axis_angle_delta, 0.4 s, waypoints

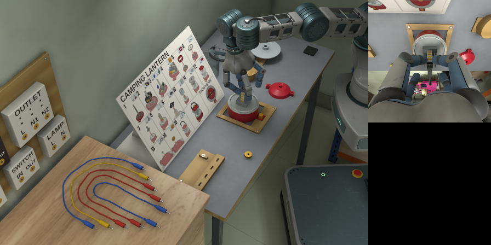R 481 -47 116, -20 11 -97, -96 -23 17, 52, tips 0 -20 158, 20 0 158, 0 51 158, -51 0 157. Base. Camera 673 1286 1370, 1 -68 -73, -100 2 -3

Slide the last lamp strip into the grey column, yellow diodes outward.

position: -0.1 -0.1 -0.4; rotation: 0.56 -0.51 -0.66 0.1; gripper: 3.7; thumb: 0.0 0.5 -0.2; index: -0.7 0.0 -0.3; middle: 0.0 0.0 0.0; ring: 0.0 0.0 0.0
base: 0.0 0.0 0.0
